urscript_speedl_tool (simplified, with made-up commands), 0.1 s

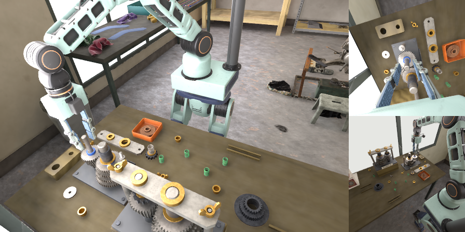R -326 474 478, 0 100 0, 49 0 87, 41. Base. Camera 649, -5 64 77, 100 7 0

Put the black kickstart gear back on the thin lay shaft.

speedl(in_tool([-0.020, 0.015, -0.144, 0.00, 0.00, 0.00]), a=5)
rq_move(143)
set_base([0.000, 0.000, 0.00])
